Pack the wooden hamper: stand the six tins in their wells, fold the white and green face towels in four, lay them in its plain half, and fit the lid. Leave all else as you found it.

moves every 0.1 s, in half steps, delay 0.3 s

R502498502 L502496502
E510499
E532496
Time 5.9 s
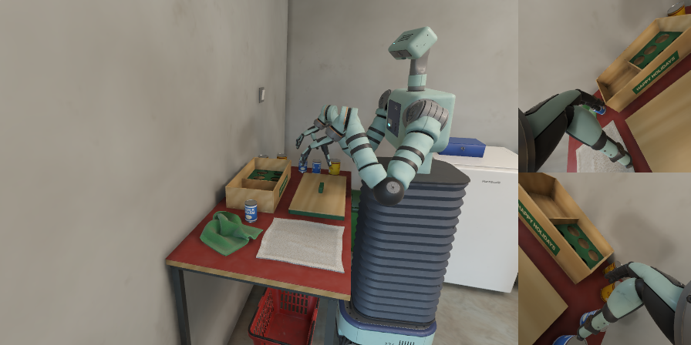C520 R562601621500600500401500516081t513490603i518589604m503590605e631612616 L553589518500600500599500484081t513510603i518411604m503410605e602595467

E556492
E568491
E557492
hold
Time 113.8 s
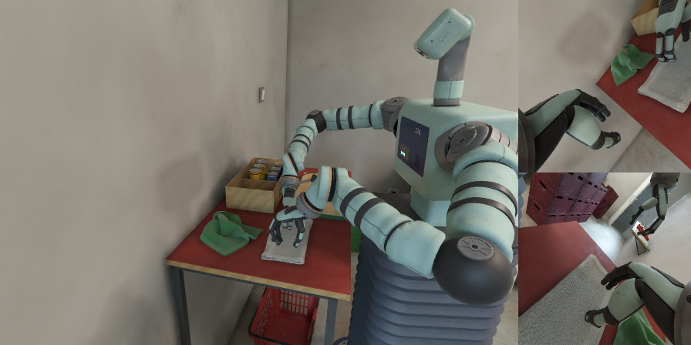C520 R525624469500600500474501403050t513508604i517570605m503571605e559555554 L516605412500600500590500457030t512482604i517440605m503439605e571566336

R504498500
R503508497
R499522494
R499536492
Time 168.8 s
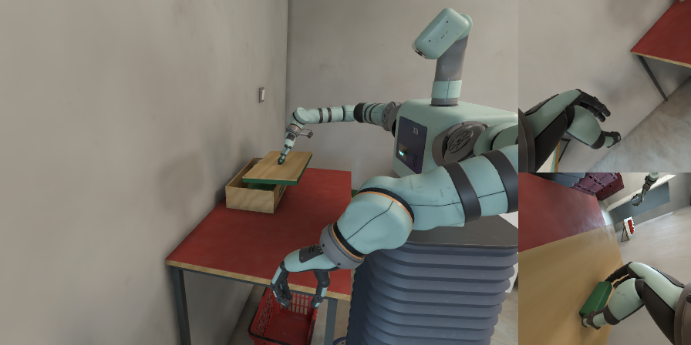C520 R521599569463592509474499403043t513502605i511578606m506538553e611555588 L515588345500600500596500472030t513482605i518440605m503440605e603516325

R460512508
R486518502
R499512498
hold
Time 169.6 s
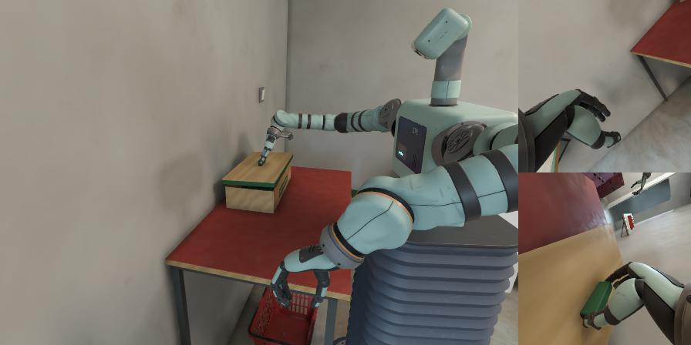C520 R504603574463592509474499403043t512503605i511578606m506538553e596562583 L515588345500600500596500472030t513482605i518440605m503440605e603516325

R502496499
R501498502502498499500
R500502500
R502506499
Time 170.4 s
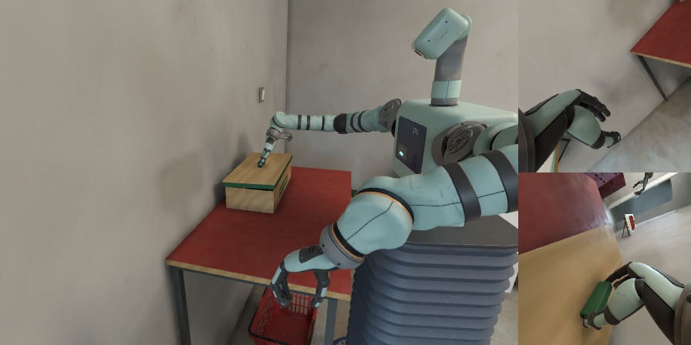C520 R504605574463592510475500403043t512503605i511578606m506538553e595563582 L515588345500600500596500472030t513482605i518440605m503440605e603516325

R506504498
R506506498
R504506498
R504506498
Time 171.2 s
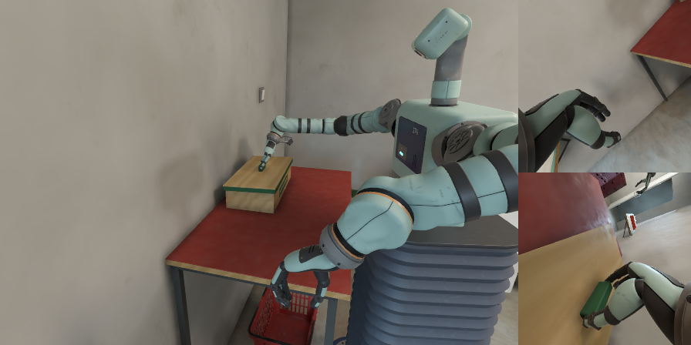C520 R504610574463592510475500403043t512503605i511578606m506538553e595565582 L515588345500600500596500472030t513482605i518440605m503440605e603516325

hold
R502502499
hold
hold
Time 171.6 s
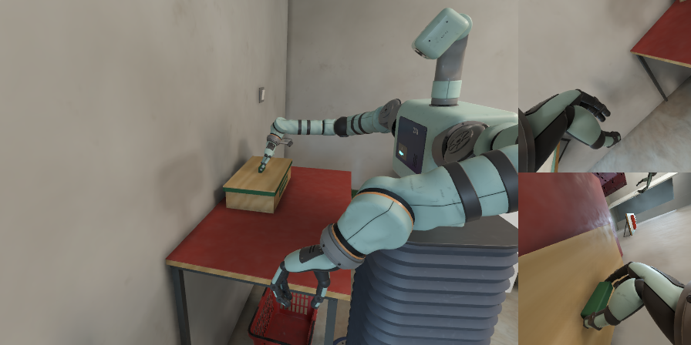C520 R504611574463592510475500403043t510502605i511578606m506538553e595566581 L515588345500600500596500472030t513482605i518440605m503440605e603516325

R503496501500500500500
hold
hold
hold
hold
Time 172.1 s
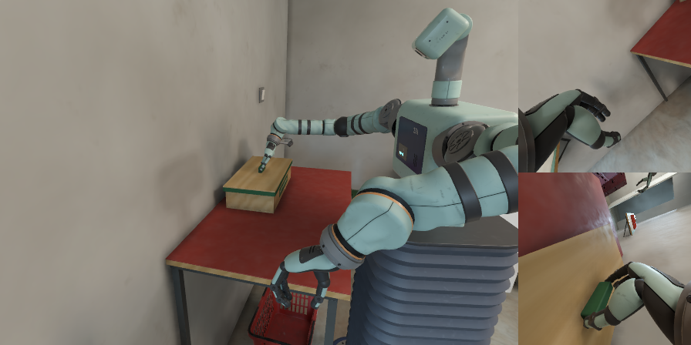C520 R504611574463592510475501403043t511502605i511578606m506538553e595566581 L515588345500600500596500472030t513482605i518440605m503440605e603516325

R502496499
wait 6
Rt502533495i504468497
Rt500513500i501488501
Rt500499500i499500500
Ri499501500
Rt499499500i499501500
Rt500499500i500502500
Rt500495500i500504499m500500501
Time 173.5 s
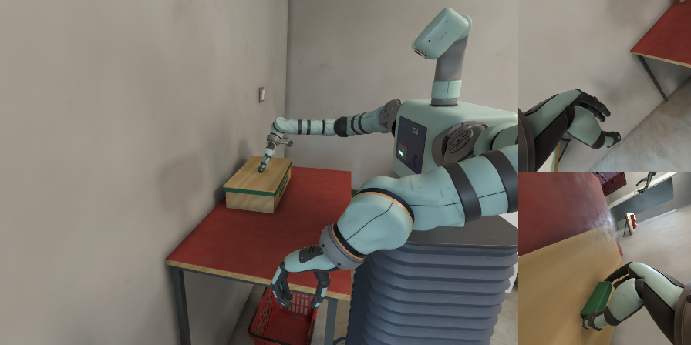C520 R504611574463592510475500403046t511500605i511580606m506538553e595566581 L515588345500600500596500472030t513482605i518440605m503440605e603516325

Rt501490498i501507498m500499504
Rt501492498i501507498m500498506
Rt501495499i501504499m500499506
Rt501498500m500500505
Rt501499500
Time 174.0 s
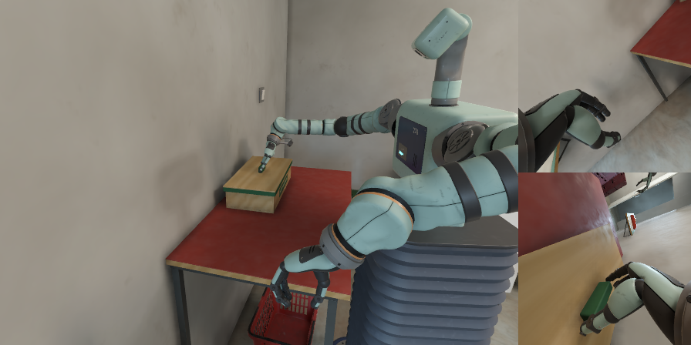C520 R504611574463592510475500403058t511492604i512587604m506537556e595566581 L515588345500600500596500472030t513482605i518440605m503440605e603516325

Rm499500502
hold
Rm500500501
hold
hold
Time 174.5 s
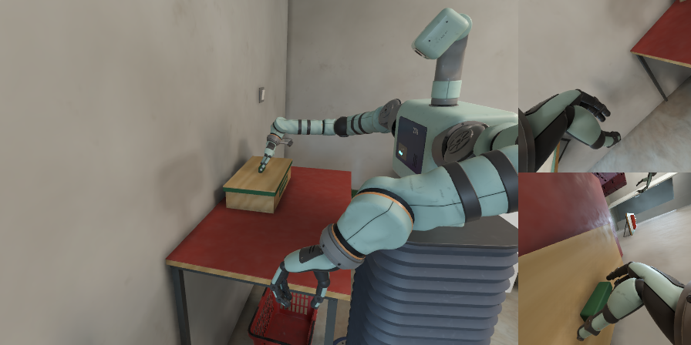C520 R504611574463592510475500403061t512489603i512589604m505537562e595566581 L515588345500600500596500472030t513482605i518440605m503440605e603516325

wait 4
R503492501
R503482501
R504458498500498500500
R507436497
R517422495
R525414493
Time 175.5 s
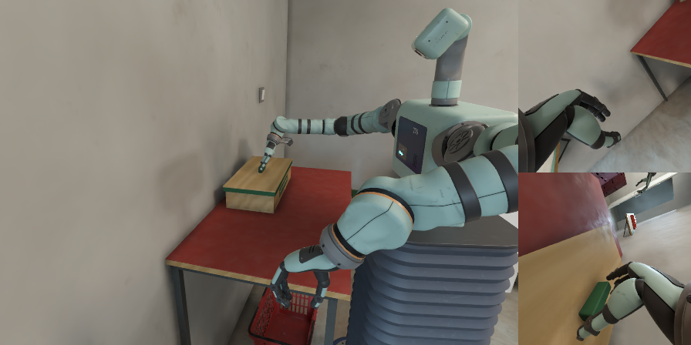C520 R504608574463592510475501403061t513489603i512589604m505537562e595564582 L515588345500600500596500472030t513482605i518440605m503440605e603516325

R527416493
R527424491
R519444494
R512466497
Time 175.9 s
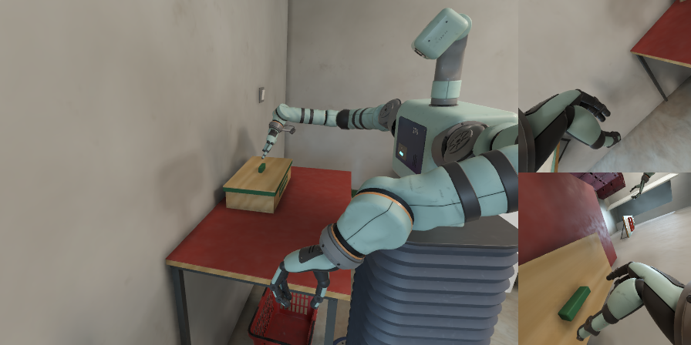C520 R508591573463592510475501403061t513489603i512589604m506537562e600554586 L515588345500600500596500472030t513482605i518440605m503440605e603516325

R506482499
hold
hold
hold
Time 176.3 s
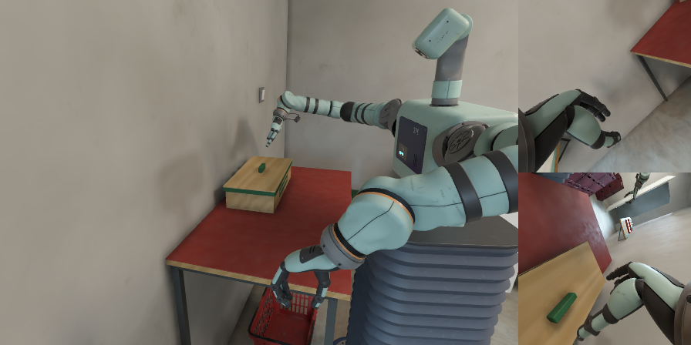C520 R511581571463592510476501403061t513489603i512589604m506537562e602550587 L515588345500600500596500472030t513482605i518440605m503440605e603516325

hold
hold
hold
hold
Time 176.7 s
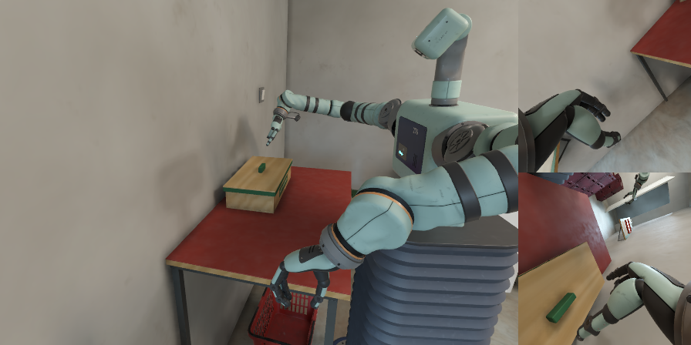C520 R512580572463592510476501403061t513489603i512589604m506537562e602550587 L515588345500600500596500472030t513482605i518440605m503440605e603516325

hold
hold
hold
hold
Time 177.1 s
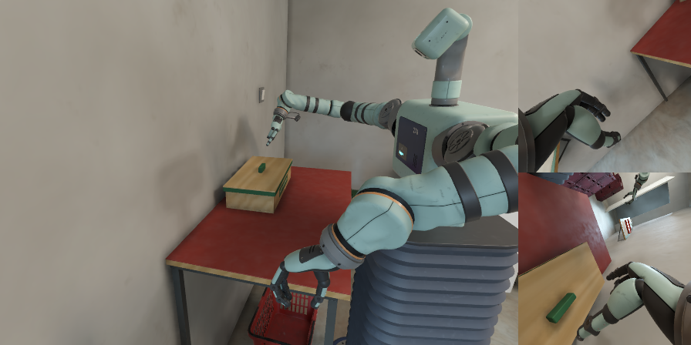C520 R512580572463592510476500403061t513489603i512589604m506537562e602550587 L515588345500600500596500472030t513482605i518440605m503440605e603516325

done
